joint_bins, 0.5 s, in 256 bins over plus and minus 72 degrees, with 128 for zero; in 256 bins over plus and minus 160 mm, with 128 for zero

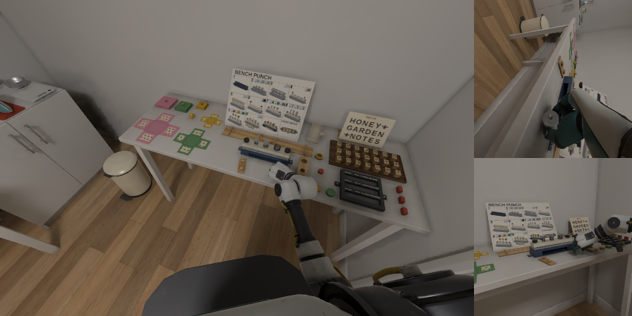R joints 1 8 94 18 -39 -71, 516 -290 817, 55 -44 -71, 62 78 0, 10, tips 16 27 124, 15 61 125, 7 43 69, -10 40 61, -21 40 55. Torso joints 419. Base. Camera 69 -16 1517, 63 -11 -77, -17 -99 0

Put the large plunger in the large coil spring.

128 129 133 126 124 133 0 127 124 129 127 132 129 128 128 124 128 129 126 127 129 125 128 128 128 128
